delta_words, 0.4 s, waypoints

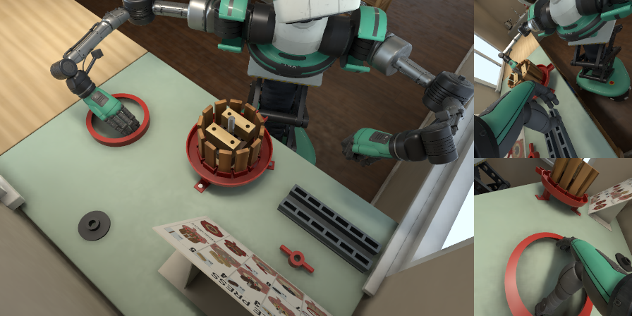R -327 883 642, 9 99 13, 84 0 -54, 96, tips 14 -24 117, 21 117 117, 4 118 118, -13 119 114, -28 115 94. L 348 700 411, 0 100 -1, 74 -1 -67, 21, tips 15 -29 125, 24 -65 126, 7 -65 126, -10 -41 66, -21 -39 60. Base. Camera 895, 5 87 49, 100 -6 0

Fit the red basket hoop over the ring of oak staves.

R down 1 near 1 tipnear 1t501487489i500512490m500517486r500512491l497510489 L right 0 tipaway 0 open 1t500501500i500500500m500500500r500500499l500500500 B500500500
